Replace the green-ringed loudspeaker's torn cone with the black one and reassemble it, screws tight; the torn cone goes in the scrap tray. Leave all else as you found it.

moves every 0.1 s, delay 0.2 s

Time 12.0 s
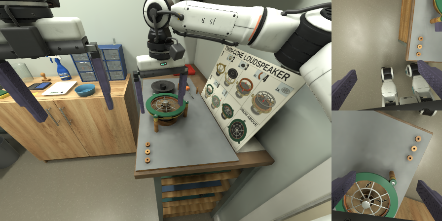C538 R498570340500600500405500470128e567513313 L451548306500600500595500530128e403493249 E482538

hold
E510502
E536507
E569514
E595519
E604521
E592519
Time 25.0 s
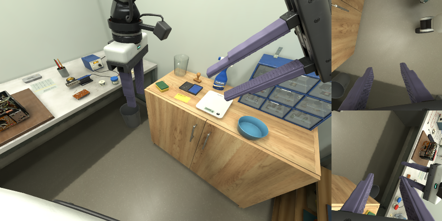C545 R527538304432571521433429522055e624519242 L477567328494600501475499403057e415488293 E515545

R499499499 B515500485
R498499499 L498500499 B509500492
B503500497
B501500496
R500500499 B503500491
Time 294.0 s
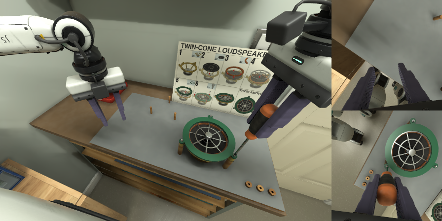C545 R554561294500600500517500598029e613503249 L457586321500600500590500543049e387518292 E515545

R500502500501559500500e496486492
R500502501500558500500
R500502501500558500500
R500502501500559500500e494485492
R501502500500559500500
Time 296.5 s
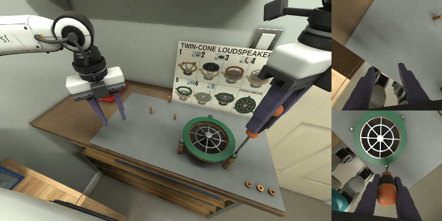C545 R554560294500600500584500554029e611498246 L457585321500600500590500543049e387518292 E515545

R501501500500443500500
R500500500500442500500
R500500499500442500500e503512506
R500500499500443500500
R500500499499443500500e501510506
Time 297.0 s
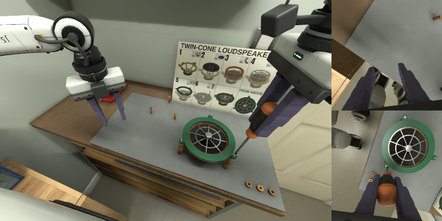C545 R554560293500600500491500600029e614505249 L457586321500600500590500543049e387518292 E515545

R500500500499443500500
R500500501500442500500
R500501500500442500500e501510505
R500501500500443500500
R501500500500447500500e501504502
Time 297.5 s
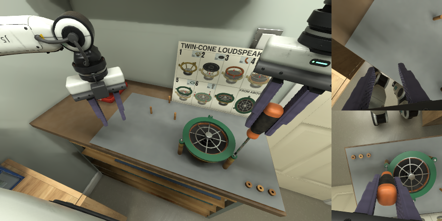C545 R554560293500600500407500538029e614511253 L457586321500600500590500543049e387518292 E515545

R500503500500467500500
R500505500501488500500
hold
hold
hold
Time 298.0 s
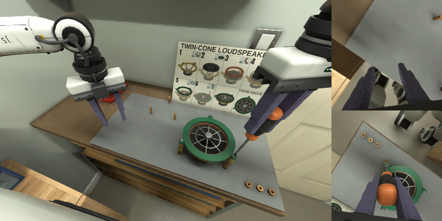C545 R554562293500600500401500487029e615513254 L457586321500600500590500543049e387518292 E515545

R500502500500525500500
R500502500500549500500e499491495
R500502500500557500500
R500502500500559500500
R500502500500559500500e498487494
R500502501500559500500
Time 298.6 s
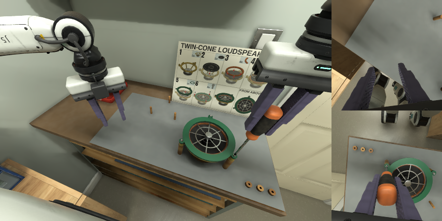C545 R554561293500600500414500552029e615509252 L457586321500600500590500543049e387518292 E515545

R500502501500559500500
R500502501500558500500e497488494
R500502501500558500500
R500502501500559500500
R500502501500559500500e496486493
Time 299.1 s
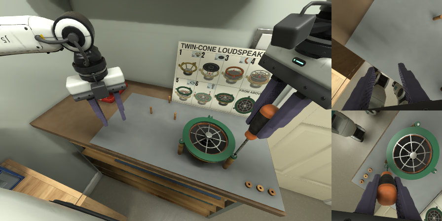C545 R554561293500600500507500600029e613502248 L457586321500600500590500543049e387518292 E515545

R500502500500558500500
R500502500501558499500
R500502500500559499500e494486493
R501502501500559500500
R501502501500558500500e493485492
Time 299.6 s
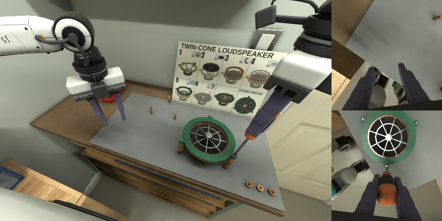C545 R554562294500600500592500540029e610495245 L457586321500600500590500543049e387518292 E515545

R500502501500558500500
R500502500500559499500
R500502500500559500500e490484491
R501502500500558500500
R501502500500558500500
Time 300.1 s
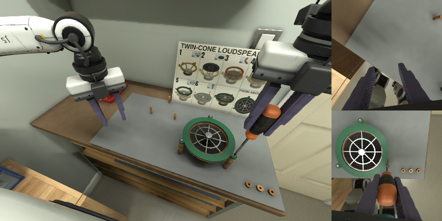C545 R554562294500600500577500437029e606487240 L457586321500600500590500543049e387518292 E515545

R500501500500554499500e493492495
R500499500500534499500
R500496500500509500500
R500495500500478500500
R500496500500454500500
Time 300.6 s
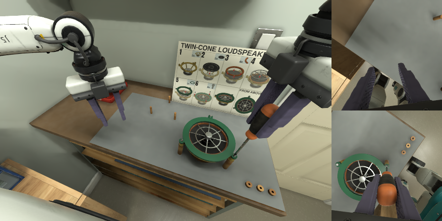C545 R554561293500600500505500400029e603483238 L457586321500600500590500543049e387518292 E515545

R500498501500445500500
R500500501500443500500
R500500500500443500500
R500500500500443501500e508513507
R499500500500443501500
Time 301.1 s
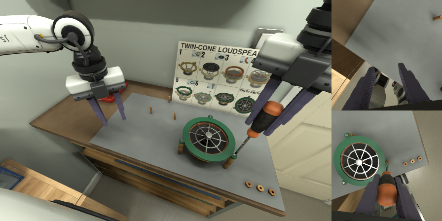C545 R554560294501600500581500441029e609491243 L457585321500600500590500543049e387518292 E515545

R499501499500442500500
R500501499500442500500e503509505
R500500500500443500500
R500499500500443500500e504510505
R500501500500443500500
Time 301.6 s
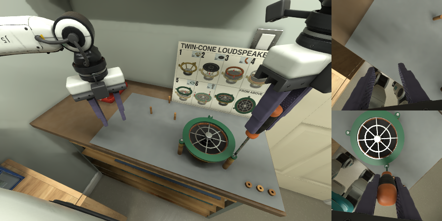C545 R554560294500600500589500545029e611498246 L457586321500600500590500543049e387518292 E515545

R500501500500443500500
R500500499500442500500e503512506
R500500499499442500500
R500500500500443500500
R500500500500443500500e502510505
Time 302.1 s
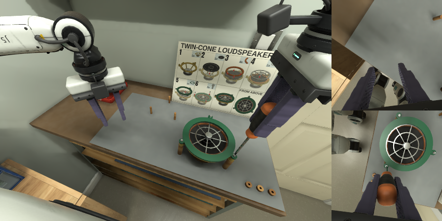C545 R554560293500600500501500600029e614505249 L457586321500600500590500543049e387518292 E515545

R500500500500443500500
R500500500500442500500
R500501500500442500500e500510506
R500500500500443500500
R500500500500447499500e500504503
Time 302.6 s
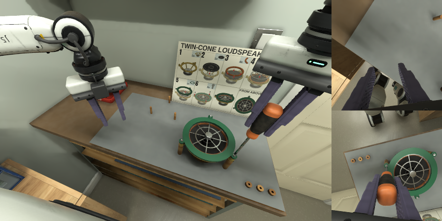C545 R554560293499600500412499547029e615511253 L457586321500600500590500543049e387518292 E515545

R500503500500467499500
R500505500500488500500
R500504500
hold
hold
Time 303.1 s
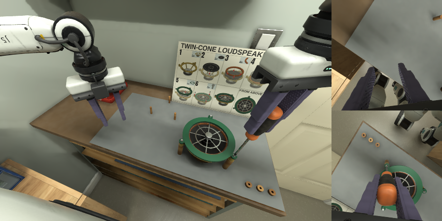C545 R554562293500600500401500487029e615513254 L457586321500600500590500543049e387518292 E515545

R500502500500525500500
R500502500500549500500e500490494
R500502500500557500500
R500502500500558500500
R500502500500559500500e499489494
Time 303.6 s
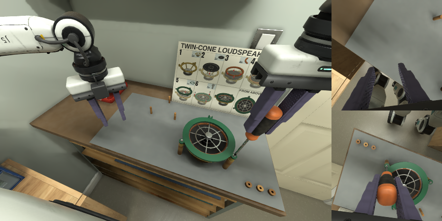C545 R554562293500600500405500532029e615510252 L457586321500600500590500543049e387518292 E515545

R500502500500559500500
R500502500500559500500e498487493
R500502501500558500500
R500502501500558500500
R500502501500559500500e496487493
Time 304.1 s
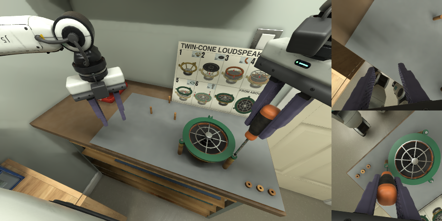C545 R554562293500600500485500599029e613504249 L457586321500600500590500543049e387518292 E515545

R500502500500559500500
R500502500500558499500
R500502500500558500500e495486493
R500502501500559500500
R500502500500559500500
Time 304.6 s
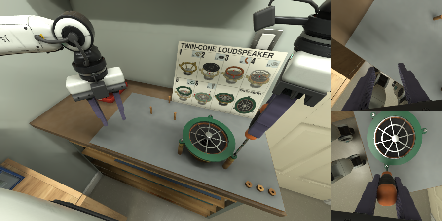C545 R554562294500600500581500559029e611496245 L457586321500600500590500543049e387517292 E515545

R500502500500558500500e493485492
R500502500500558500500
R500502500500559500500
R500502500500559500500e490485491
R500502500500558500500
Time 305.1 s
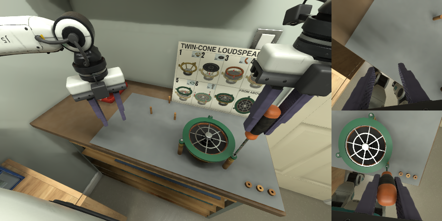C545 R554562294500600500589500455029e607489241 L457586321500600500590500543049e387518292 E515545

R500502500500558500500
R500501500500555500500e493491495
R500499500500535500500
R500496501500508500500
R500495501500478500500
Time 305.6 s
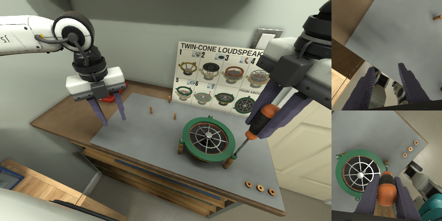C545 R554562294500600500508500400029e603483238 L457586321500600500590500543049e387518292 E515545

R500496500500455500500
R500498500500445500500
R500500500500443500500
R500500500500442500500
R500500500500442500500e508514507
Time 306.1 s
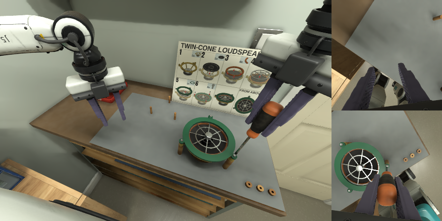C545 R554560294500600500566500425029e607489242 L457586321500600500590500543049e387518292 E515545

R500500500500443501500
R499501500500443500500
R499501500500443500500e503508505
R499500499500443500500
R500499499500443500500e504510505
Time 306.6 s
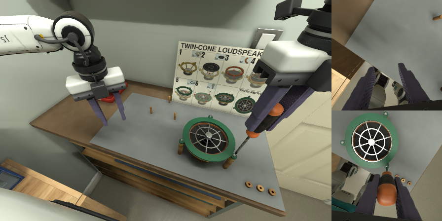C545 R554560294500600500597500524029e611497245 L457586321500600500590500543049e387518292 E515545

R501501500500442500500
R500501500499442500500e504512507
R500500500499443500500
R500500500500443500500
R500500500500443500500e503511505
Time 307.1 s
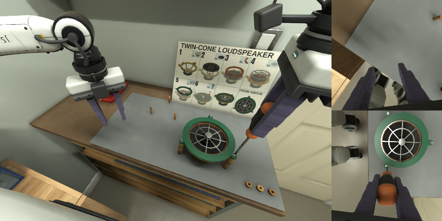C545 R554561293500600500523500597029e613503249 L457586321500600500590500543049e387518292 E515545

R500500499500442500500
R500500500500442500500
R501501500500443500500e501510505
R500500500500443500500
R500500500500443500500
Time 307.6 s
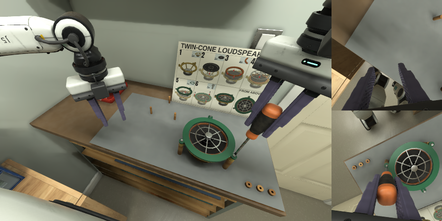C545 R554561293500600500424500565029e615510252 L457586321500600500590500543049e387518292 E515545

R500501500500446499500e500506504
R500503500500466499500
R500504500
R500504500
R501502500500500500500
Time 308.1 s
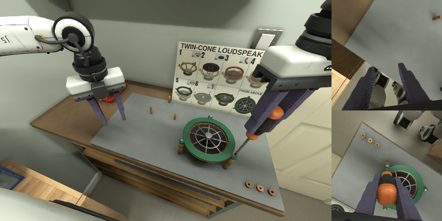C545 R554562293500600500401500487029e615513254 L457586321500600500590500543049e387518292 E515545

hold
hold
R500502500500522500500e500494496
R500502500500544500500
R500502500500551500500
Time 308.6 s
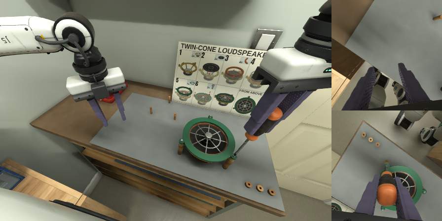C545 R554562293500600500400500491029e615512253 L457586321500600500590500543049e387518292 E515545

R500502500500552500500e499490495
R500502500500552500500
R500502500500552500500
R500502500500552500500e498488494
R500502501500552500500
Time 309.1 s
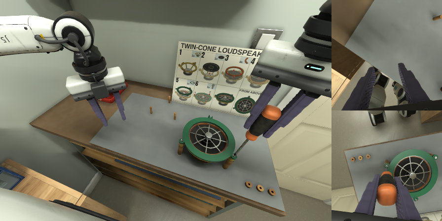C545 R554562293500600500434500576029e614507251 L457586321500600500590500543049e387518292 E515545

R500502501500552500500
R500502501500553500500e497489494
R500502500500553499500
R500502500501552499500
R500502500501552500500e497488493
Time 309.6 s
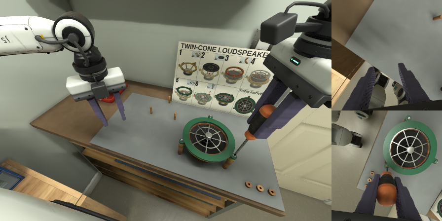C545 R554562294500600500526500597029e613501248 L457586321500600500590500543049e387518292 E515545

R501502501500549500500
R500502501500531500500
hold
R500502500500503500500
hold
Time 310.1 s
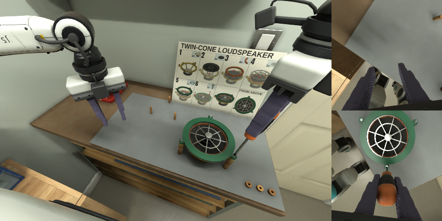C545 R554562294500600500584500554029e611497246 L457586321500600500590500543049e387518292 E515545

R501502500500503500500
R501502500500513500500
R501502500500523500500
R500502500500518500500
hold
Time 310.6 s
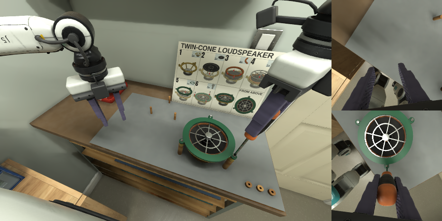C545 R554562294500600500591500542029e611496245 L457586321500600500590500543049e387518292 E515545

hold
R500502500500514500500e497494496
R500502501500524500500
R500502501500518500500
hold
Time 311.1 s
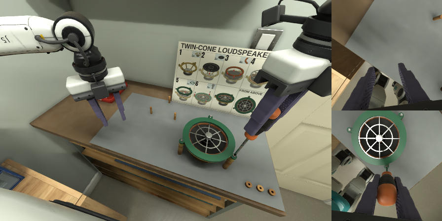C545 R554562294500600500598500521029e610494244 L457586321500600500590500543049e387518292 E515545

hold
R501502500501514500500
R501502500501525500500
R500502500500518500500
R500502501500507500500
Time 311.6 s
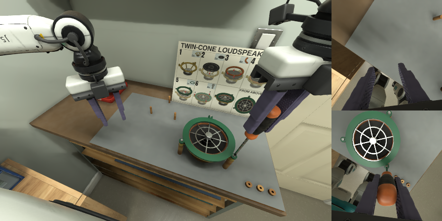C545 R554562294500600500600500499029e609492243 L457585321500600500590500543049e387518292 E515545

hold
hold
R501501500500497500500
R500501500500493500500
R500498500500493500500
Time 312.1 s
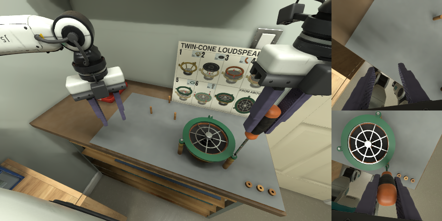C545 R554562294500600500599500489029e609492243 L457585321500600500590500543049e387518292 E515545

R500495500500494500500
R500487502500487500500
R499480504500476500500e498498502
R497480511500463500500e495500509
R496485520500453500500e492505517
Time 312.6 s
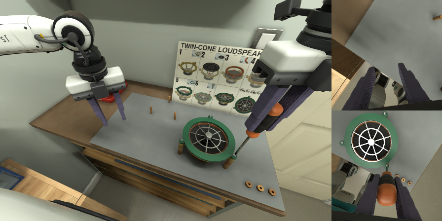C545 R554558294500600500599500511029e609492244 L457585321500600500590500543049e387517292 E515545

R494493529500449500500e488510524
R493498535500449500500e485512528
R492500537501449500500e483513529
R492500537501448500500e481513527
R493500537501448500500e478512526
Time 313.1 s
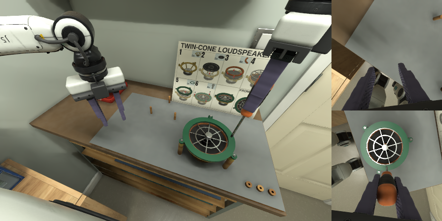C545 R551553308500600499554500584029e602498257 L457586321500600500590500543049e387518292 E515545

R493500537501448500500e476511524
R493500536501450500500e474510523
R493500533501454500500e474509520
R495500524501465500500
R497500515501477500500
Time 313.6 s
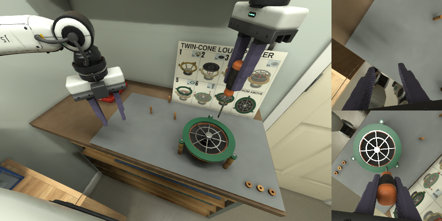C545 R547552328500600499462500592029e588504270 L457586321500600500590500543049e387517292 E515545

R499499508501489500500
hold
hold
hold
R501506500500489500500
